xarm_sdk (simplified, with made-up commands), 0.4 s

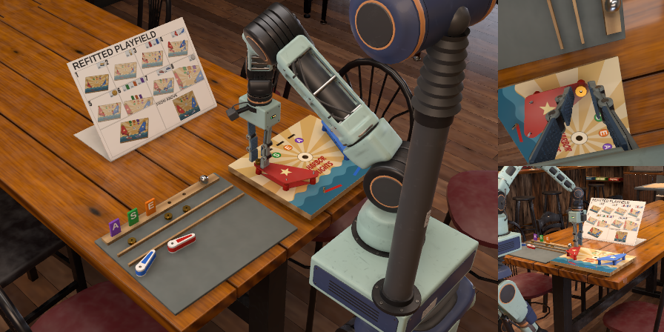R 520 -138 86, 0 0 -100, 100 0 0, 30. Base. Camera -446 907 1154, 55 -57 -61, -72 -69 0
arm.set_servo_cartesian([519.9, -137.7, 85.7, -180.0, 0.2, 89.8])
arm.set_gripper_position(184)
base.move(0.0, 0.0, 0.0)

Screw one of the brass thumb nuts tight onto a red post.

arm.set_servo_cartesian([520.1, -137.8, 86.0, -179.9, -0.2, 142.6])
base.move(-0.1, 0.1, 0.0)
